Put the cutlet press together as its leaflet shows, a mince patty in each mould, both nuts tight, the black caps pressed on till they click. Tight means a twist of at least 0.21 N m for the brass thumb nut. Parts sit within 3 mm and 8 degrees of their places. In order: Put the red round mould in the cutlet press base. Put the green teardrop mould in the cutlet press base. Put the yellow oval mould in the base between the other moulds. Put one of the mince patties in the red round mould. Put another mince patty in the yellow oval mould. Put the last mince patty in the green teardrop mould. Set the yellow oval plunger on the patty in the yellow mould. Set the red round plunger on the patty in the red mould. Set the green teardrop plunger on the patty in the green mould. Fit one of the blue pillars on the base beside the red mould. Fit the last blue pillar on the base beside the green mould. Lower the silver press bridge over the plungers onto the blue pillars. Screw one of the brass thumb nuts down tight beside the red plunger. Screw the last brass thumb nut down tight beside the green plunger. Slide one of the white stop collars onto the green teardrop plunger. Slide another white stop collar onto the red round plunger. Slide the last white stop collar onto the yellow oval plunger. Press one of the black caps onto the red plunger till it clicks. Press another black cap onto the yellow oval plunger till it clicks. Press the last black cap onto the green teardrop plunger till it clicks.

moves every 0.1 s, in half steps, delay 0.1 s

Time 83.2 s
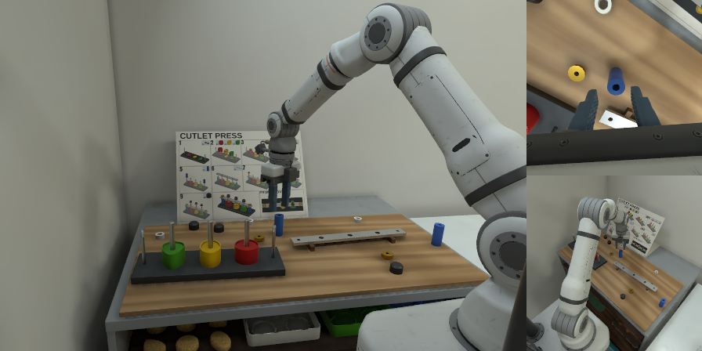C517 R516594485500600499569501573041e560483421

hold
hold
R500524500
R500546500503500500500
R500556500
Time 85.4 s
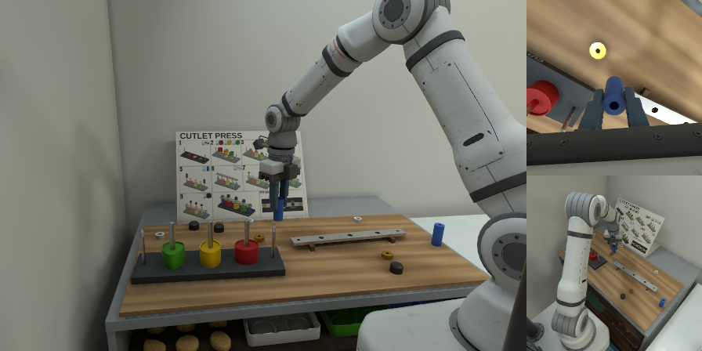C517 R514583467500600501569500573025e565471405

R489426405
R489438412
R493462432
R494484454
R496496478
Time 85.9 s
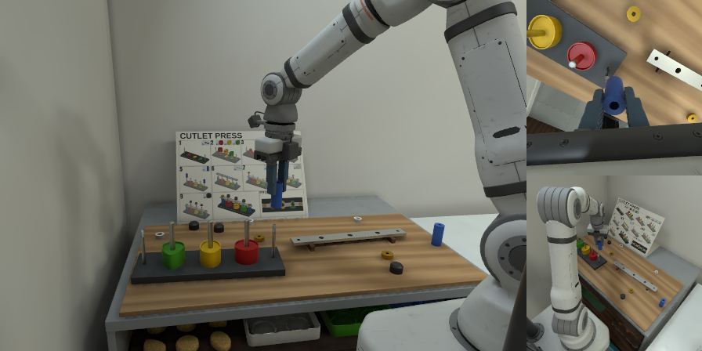C517 R511568447500600501569499573025e571463391

R499500493
hold
hold
R497522500
R497544500
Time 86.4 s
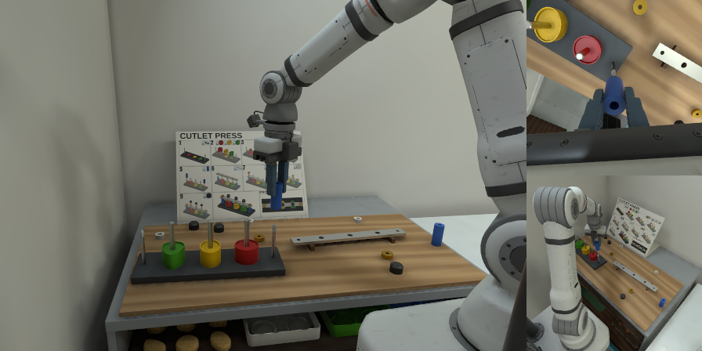C517 R511568444500600500569500573025e572463389

R497554500
R500546500
R500536500
R500530500
R500542500
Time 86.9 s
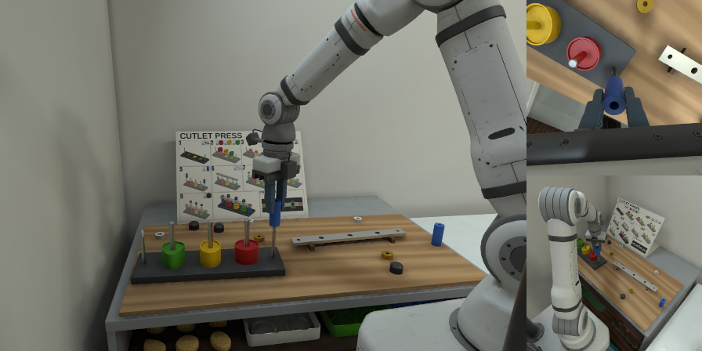C517 R511579444500600500569500573025e567465393

R500558500
R498570501
R498570501
R500560500501502502500
R500546500
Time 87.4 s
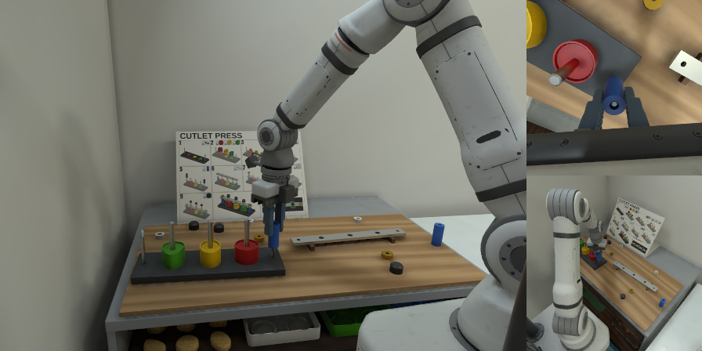C517 R511594444500600500569500573025e560470399

R498526501
hold
hold
R500504500500500500510
hold
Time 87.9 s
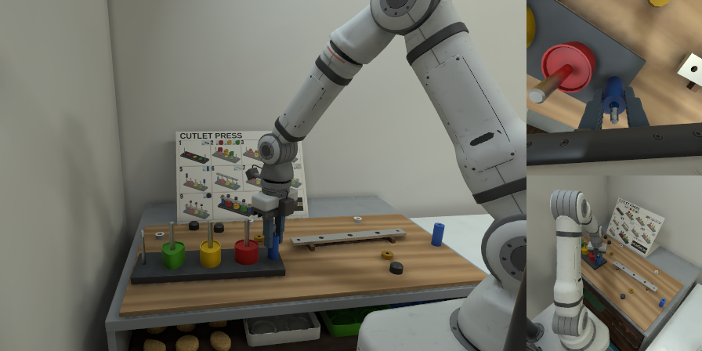C517 R511600444500600500569500572025e558472401

hold
hold
R500494500
R500478500
R500456500
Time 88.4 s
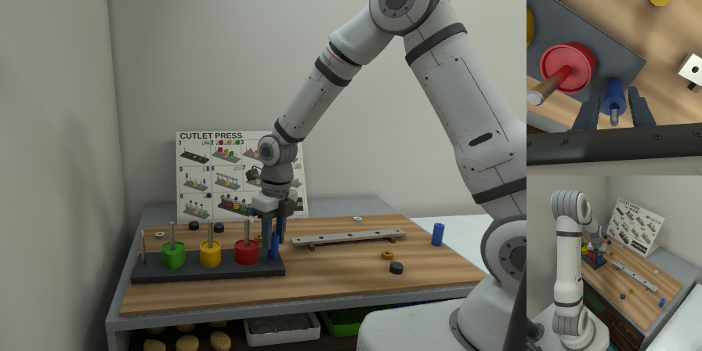C517 R511601444500600500569500572035e558472402

R502424499
R508402501500502500507
R537402509500520500500
R570418519500540500500
R601450528500556500500
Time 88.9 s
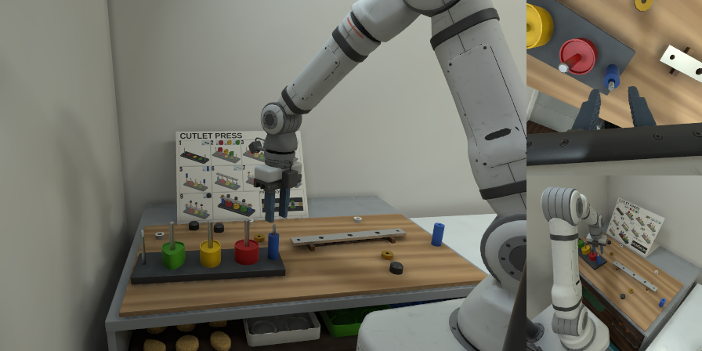C517 R513582444500600500573500568038e568465394

R619478532499564498500
R627498535499570498500
R628508537500570500500
R627514535500570500500
R627516535499570498500
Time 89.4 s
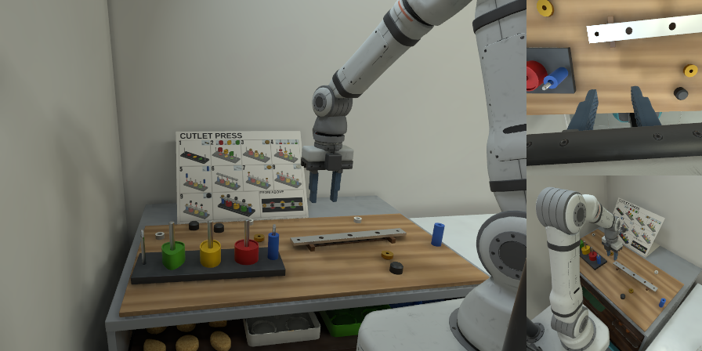C517 R543575453499600500598501518042e584460390

R625520537499570498500
R625522537502570499500
R627524535502570499500
R627524535499570498500
R625526537499570498500
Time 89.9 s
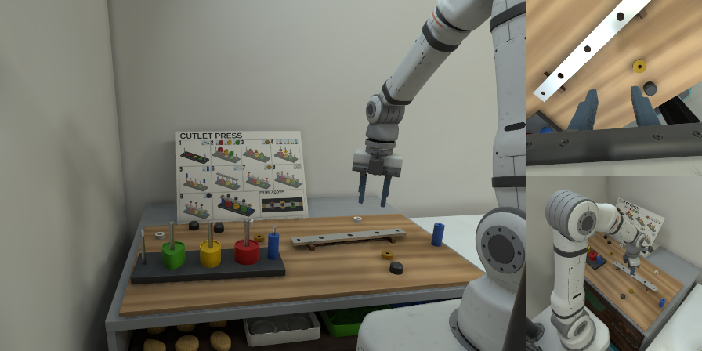C517 R579581463499600500587501451042e594460395

R625528537500570497500
R624532535500568497500
R624532535500568497500
R617534536500564500500
R606534531500558500500
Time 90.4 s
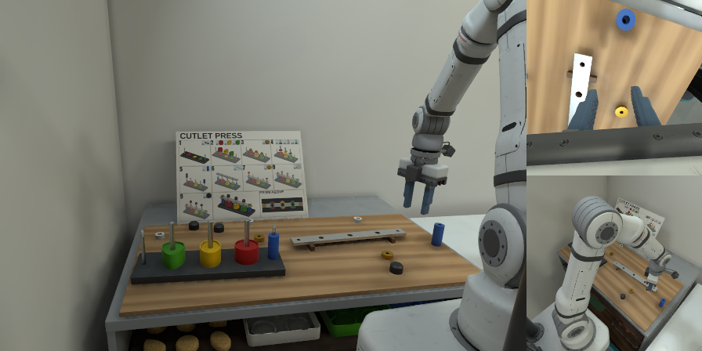C517 R611588472499600500542500409042e605465406

R578532522500542497500
R550530515500528497500
R523518507
hold
R500502500502500499500
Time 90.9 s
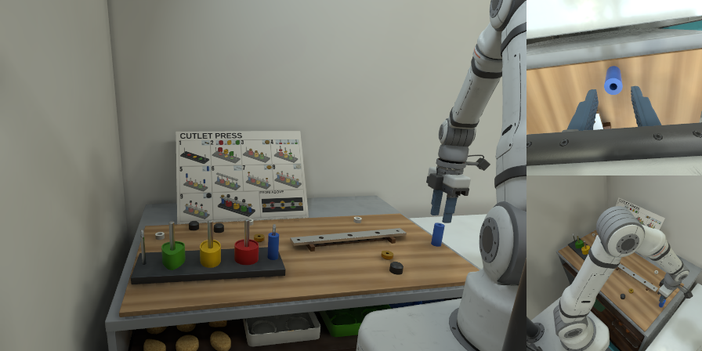C517 R626594476499600500515500401042e611468413

hold
R500500500
R501502502
R500522500
R500544500499500498500
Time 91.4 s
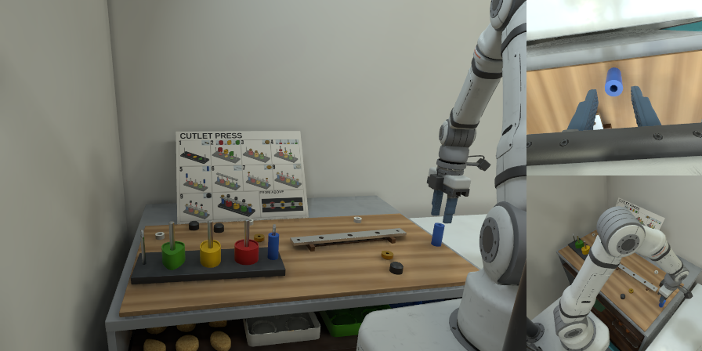C517 R626595476500600500515500401042e611468413

R500552500
R500544503
R500526500
hold
R500500500
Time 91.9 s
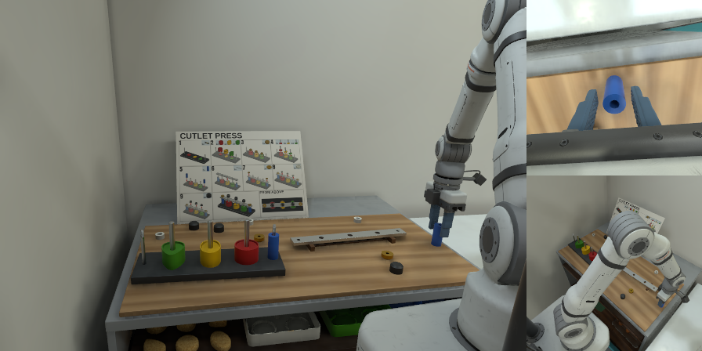C517 R626605476500600499515499401042e612473420

R500498500500500500473
R501500502
hold
R500500500
hold
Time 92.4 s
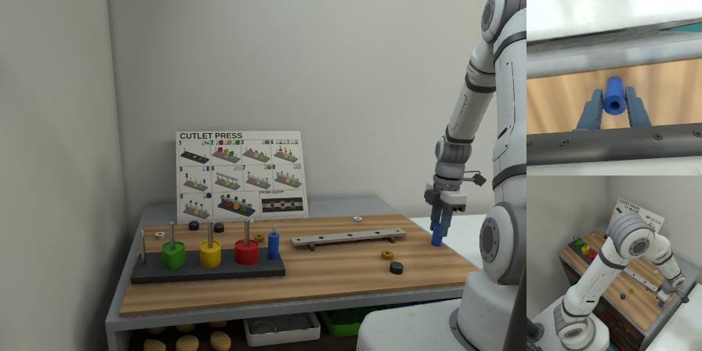C517 R626605477500600500515500401025e612473420

hold
R500500500
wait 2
R493482498500496500500
R481464495500490500500
R446456486500472500500
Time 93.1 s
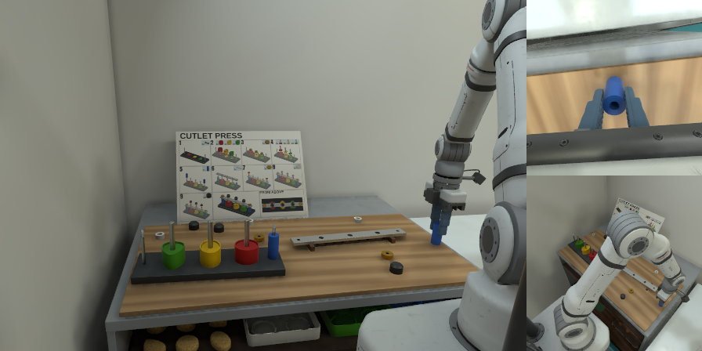C517 R625603476500600500517500402025e612472419

R412460478500452500500
R385462473500438500500
R375464471498434501500
R374466469498432501500
R373468470498430501500
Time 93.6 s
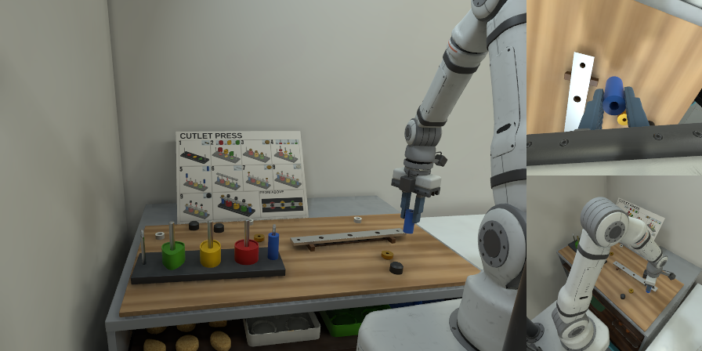C517 R596592470501600500565499424025e598464406

R371466472500430503500
R371468469498430501500
R371468469498430501500
R370468470498430501500
R370470470500430503500
